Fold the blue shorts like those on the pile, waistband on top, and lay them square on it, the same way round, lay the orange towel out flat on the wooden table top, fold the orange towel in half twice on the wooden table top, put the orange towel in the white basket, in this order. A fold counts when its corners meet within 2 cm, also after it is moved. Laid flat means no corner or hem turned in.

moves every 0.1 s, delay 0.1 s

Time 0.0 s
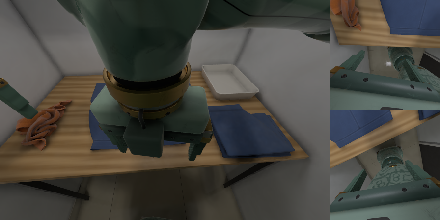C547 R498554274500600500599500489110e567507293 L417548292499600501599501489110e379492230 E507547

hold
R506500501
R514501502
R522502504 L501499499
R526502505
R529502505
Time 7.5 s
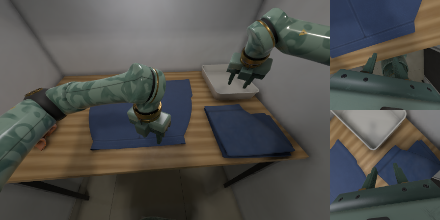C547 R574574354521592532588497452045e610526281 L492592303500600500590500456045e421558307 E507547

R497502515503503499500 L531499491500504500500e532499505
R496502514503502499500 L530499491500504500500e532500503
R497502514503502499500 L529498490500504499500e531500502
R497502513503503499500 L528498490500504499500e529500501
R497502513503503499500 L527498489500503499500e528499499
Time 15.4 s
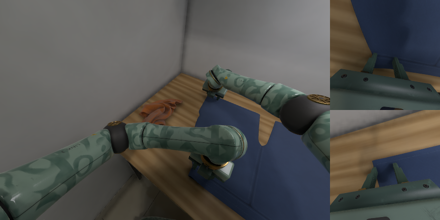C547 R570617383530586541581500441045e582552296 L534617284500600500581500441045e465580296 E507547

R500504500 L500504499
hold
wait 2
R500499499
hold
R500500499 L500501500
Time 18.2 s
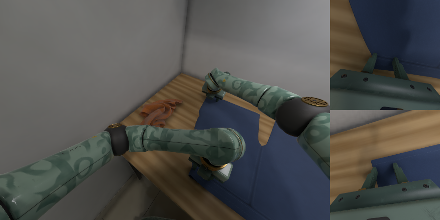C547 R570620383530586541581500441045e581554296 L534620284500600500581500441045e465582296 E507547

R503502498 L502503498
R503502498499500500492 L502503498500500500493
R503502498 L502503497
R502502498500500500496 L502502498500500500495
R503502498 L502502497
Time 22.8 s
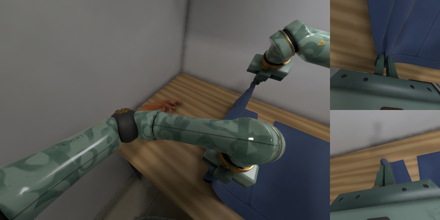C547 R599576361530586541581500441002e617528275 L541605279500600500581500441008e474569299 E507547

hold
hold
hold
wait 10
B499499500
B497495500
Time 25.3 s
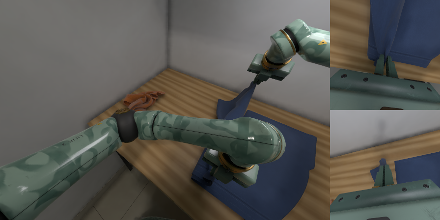C547 R599576361530586540581500441002e615528277 L541605279500600500581500441008e472569301 E507547

B478461500
B480465500
B482469501
B485473501
B488479500
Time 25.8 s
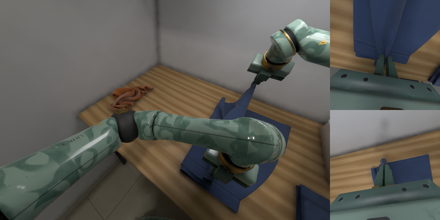C547 R599576361530587540581500441002e617528275 L541605279500600500581500441008e474569299 E507547

B492485500
B496492500
hold
hold
hold
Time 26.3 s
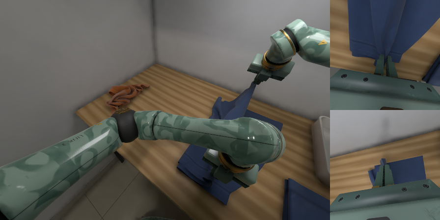C547 R599576361530587540581500441002e617528275 L541605279500600500581500441008e474569299 E507547

hold
hold
hold
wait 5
R501498498
R503497496 L499498499
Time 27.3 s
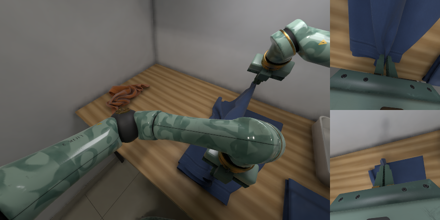C547 R599576361530586540581500441002e617528275 L541605279500600500581500441008e474569299 E507547

R504496495
R505495494 L499498499
R506495493
R507496493 L500498499
R507496492 L500497499
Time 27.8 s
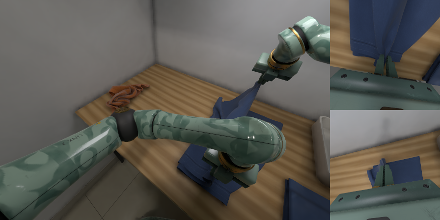C547 R602574358530586541581500441002e620527272 L540604279500600500581500441008e474568299 E507547

R508496491
R509497491 L499498499
R510499490
R511502490 L500500499
R513504489
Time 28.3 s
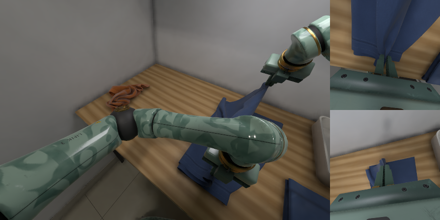C547 R607573354530586541581500441002e624527267 L540603279500600500581500441008e474567300 E507547

R514507488 L501501498
R515510488 L501502498
R516514487 L501503498
R516517487 L502504498
R516519488 L502505498
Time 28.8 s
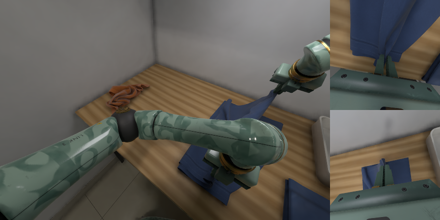C547 R615579347530587541581500441002e629530260 L541605278500600500581500441008e474568299 E507547

R515521488 L502505497
R514522489 L502506497
R514523489 L502506498
R513523490 L502506498
R511523492 L502507498
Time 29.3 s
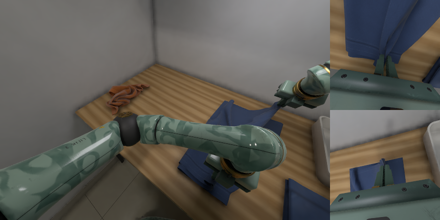C547 R623592341529587540581500441002e633536253 L542608277500600500581500441008e475571297 E507547

R509522493 L501508498e501510494
R508522493 L501507498
R507521494 L501507499
R506520496 L501507498
R505519497 L501506498
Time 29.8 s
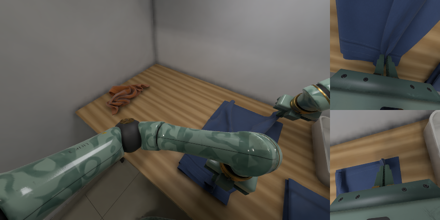C547 R628604338529587540581500441002e635540249 L543613276500600500581500441008e476575295 E507547

R504517496 L501506498
R503515497 L501506499
R503514497 L501505499
R503512498 L501504499
R502509498 L500503499
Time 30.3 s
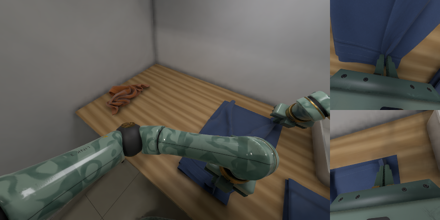C547 R630614337529587540581500441002e635543248 L544616276500600500580500441008e476577293 E507547

R501505499 L500502499
R500502499
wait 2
R500499500
hold
R500499500500501500512 L499500500500500500511
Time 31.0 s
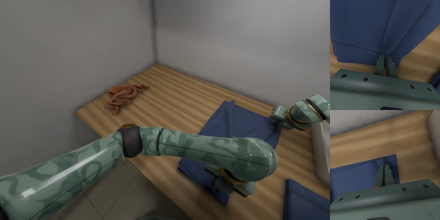C547 R631616336529587540581500441002e635544248 L544617276500600500581500441008e476578293 E507547

L499499500
R500498500500500500521 L500499499500500500518
L500498499
R500498499500500500512 L500498500500500500510
R499498499 L500498500
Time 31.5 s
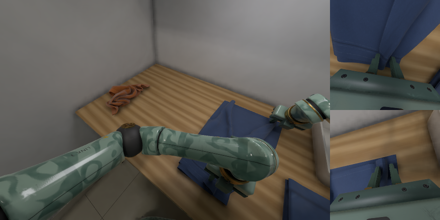C547 R631615336529587540580500441026e635544248 L544616276500600500580500441029e476578293 E507547

R499497500500500500511 L499498500500500500510
hold
R500498500500500500511 L500499499500500500511
R500498499 L500498499
hold
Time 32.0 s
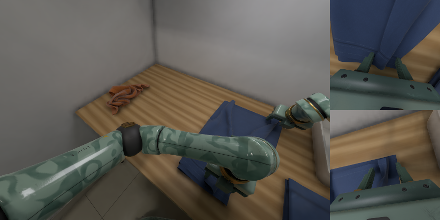C547 R631614336529587540580500441060e635544248 L544615276500600500580500441060e476577293 E507547

hold
R499493499
R497487498499500501500
R496483497498500502500
R495482496498500502500
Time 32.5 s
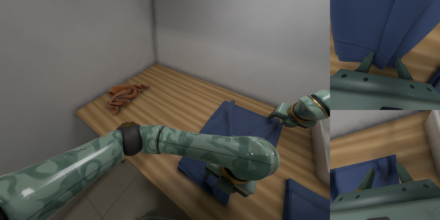C547 R630611336529587539580500441060e635543248 L544615276500600500580500441060e476577293 E507547

R493482495497500502500
R491483494497500502500
R488486493496500503500
R486490492495500503500
R480491491494500504500
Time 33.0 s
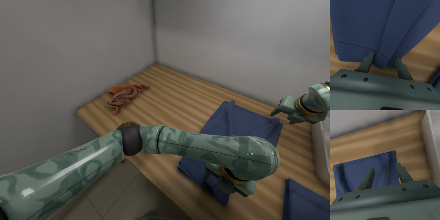C547 R625602333525591534580500440060e636540247 L544615276500600500580500441060e476577293 E507547

R475492491494500505500
R471492491494500505500
R469494490493500505480
R469496489493500505500
R470497489494500505500
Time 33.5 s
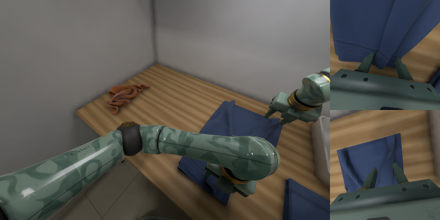C547 R611599328517596523580500440040e634538250 L544615276500600500580500441060e476577293 E507547

R471498488494500505500
R473500488493500505500
R475502487493499505500
R476504487494499505500
R479505488495500504500e497498506
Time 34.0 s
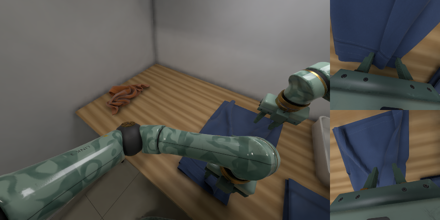C547 R596599321508599511581500441040e632537255 L544615276500600500580500441060e476577293 E507547

R480505489495500504500
R482505490495500504500
R484506490496500503500
R486505491497500503500
R489504492497500502500
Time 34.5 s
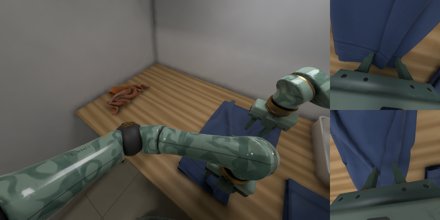C547 R587602316502600503580500441040e631537258 L544615276500600500580500441060e476577293 E507547

R494503495
hold
R500499500500500501500
R500499500
hold
